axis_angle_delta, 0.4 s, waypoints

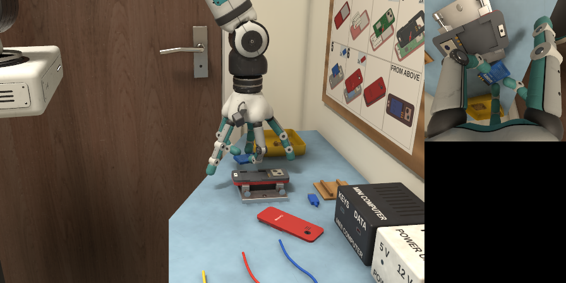R 550 -49 44, 1 0 -100, -16 99 0, 33, tips 0 -26 133, 95 -31 143, 13 19 132, -13 19 132, -91 -29 144. Camera 302 -857 400, 20 91 -35, 98 -21 -1

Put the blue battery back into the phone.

position: -0.4 -6.4 0.1; rotation: 0.00 0.02 -1.00 15.5; gripper: 1.8; thumb: 0.0 0.4 -0.2; index: -0.3 0.1 0.1; middle: 0.0 -0.4 -0.2; ring: -0.1 -0.4 -0.2; little: 0.1 0.0 0.1
